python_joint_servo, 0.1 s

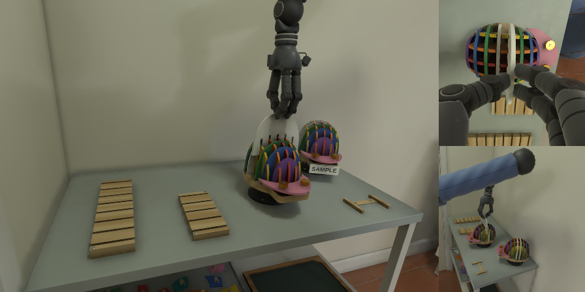R joints 127 45 -125 122 -70 21 12, 630 -254 1075, -7 4 -100, -87 49 8, 0, tips 0 -12 176, 15 11 177, -15 11 178. Torso joints 717. Camera 266 432 1216, 62 -72 -32, -75 -66 5
arm.servo_j([2.214, 0.783, -2.182, 2.132, -1.214, 0.374, 0.209])
arm.gripper.move(0.000)
arm.move_thumb(0.000, -0.012, 0.176)
arm.move_index(0.015, 0.011, 0.177)
arm.move_middle(-0.015, 0.011, 0.178)
torso.move(0.717)

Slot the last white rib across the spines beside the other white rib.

arm.servo_j([2.196, 0.787, -2.189, 2.137, -1.200, 0.348, 0.213])
arm.move_thumb(0.000, 0.009, 0.165)
arm.move_index(0.015, -0.005, 0.170)
arm.move_middle(-0.015, -0.006, 0.170)
